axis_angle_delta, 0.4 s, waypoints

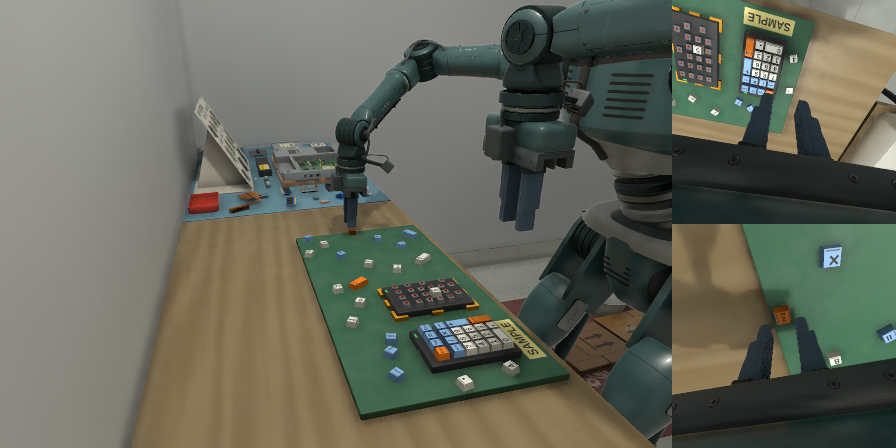R 452 -347 48, 5 1 -100, 2 100 1, 25. L 371 175 236, 0 0 -100, 0 100 0, 24. Base. Camera 709 652 447, -20 -91 -37, -97 23 -3

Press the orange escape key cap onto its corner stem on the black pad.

right position: -0.1 0.0 -1.7
left position: 0.0 0.0 0.0; rotation: 0.16 0.99 0.05 0.2
base: -0.1 0.1 0.0
